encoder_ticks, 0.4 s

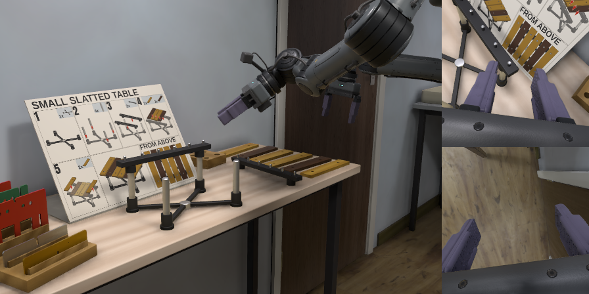R joints -11 -4 -2 112 15 -94 90, 395 -223 111, 14 8 -99, 96 -25 11, 94. L joints 14 53 -56 111 43 -69 -127, 508 365 194, 69 41 -60, 51 -86 0, 44. Torso joints 574. Base. Camera -108 1428 415, 49 -84 -24, -86 -51 0
1927,2007,2030,3321,2214,983,3073,94,2202,2647,1410,3307,2533,1268,608,44,574,0,0,2048

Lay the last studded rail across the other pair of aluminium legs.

1927,2007,2029,3321,2214,984,3073,94,2151,2678,1360,3360,2480,1408,592,44,574,0,0,2048
